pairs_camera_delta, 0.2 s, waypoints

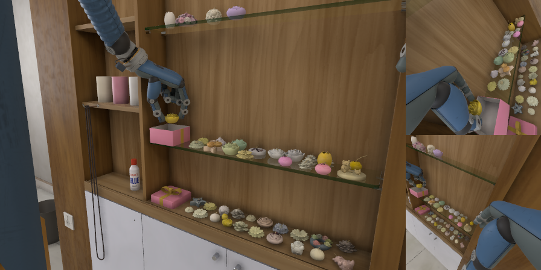R 340 -111 397, -25 92 30, 34 -21 92, 154, tips 26 -17 196, 37 167 198, 7 168 200, -22 168 194. L -121 -76 1037, 5 87 49, -96 17 -20, 27, tips 27 -39 198, 27 -114 199, 11 -72 101, -19 -68 90. Camera 509, 0 -98 -22

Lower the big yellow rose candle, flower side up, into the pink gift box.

R: position x=+0 y=+0 z=+0 rotation rx=+0.0 ry=+0.0 rz=+0.1 thumb thumb_x=+0 thumb_y=+0 thumb_z=+0 index index_x=+0 index_y=+0 index_z=+0 ring ring_x=+0 ring_y=+0 ring_z=+0 | L: position x=-5 y=-1 z=+5 rotation rx=+0.4 ry=-0.5 rz=+0.3 grip=-15 thumb thumb_x=+1 thumb_y=-8 thumb_z=-2 index index_x=+1 index_y=+8 index_z=-1 middle middle_x=+0 middle_y=+0 middle_z=+0 ring ring_x=+0 ring_y=+0 ring_z=+0
